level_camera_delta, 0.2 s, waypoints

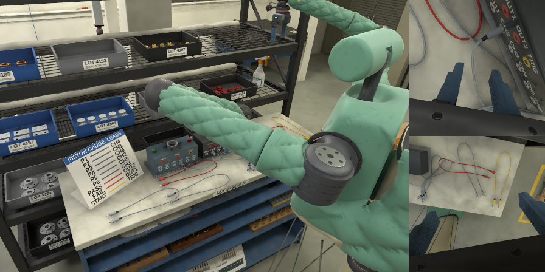R 392 405 1567, 0 100 0, 60 0 80, 110. L 138 862 1214, -26 96 4, 15 0 99, 36. Camera 957, 2 55 84, 100 -3 0

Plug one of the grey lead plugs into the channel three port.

R500499499 L518500496500461497500
